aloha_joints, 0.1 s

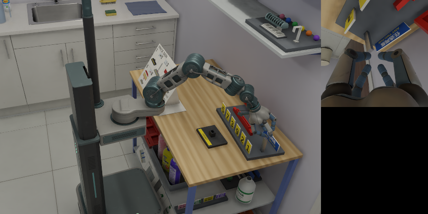R joints 13 27 37 80 -6 29 -28, 702 -405 977, 48 -29 -83, 85 -5 52, 33, tips 0 -26 157, 26 0 157, 0 26 157, -27 0 157. Torso joints 592. Base. Camera -338 -1370 2093, 32 73 -61, 93 -38 4
[0.229, 0.474, 0.650, 1.392, -0.100, 0.505, -0.491, 0.21, 0.000, -0.026, 0.157, 0.026, 0.000, 0.157, 0.000, 0.026, 0.157, -0.027, 0.000, 0.157, 0.592, 0.000, 0.000, 0.000]

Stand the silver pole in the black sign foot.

[0.234, 0.466, 0.661, 1.373, -0.094, 0.527, -0.491, 0.21, 0.000, -0.026, 0.157, 0.026, 0.000, 0.158, 0.000, 0.026, 0.157, -0.027, 0.000, 0.157, 0.592, 0.000, 0.000, 0.000]
